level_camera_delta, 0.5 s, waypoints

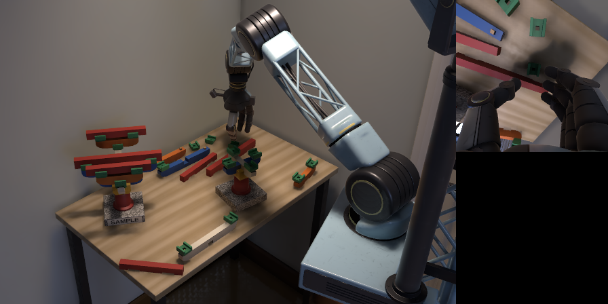R 49 1142 1838, 1 100 0, 34 -1 94, 43, tips 0 -34 176, 30 32 178, 0 32 178, -30 31 178. Camera 1226, 1 56 83, 100 -1 0

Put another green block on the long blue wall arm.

R490515510500512501501t500500500i500499499m500500500
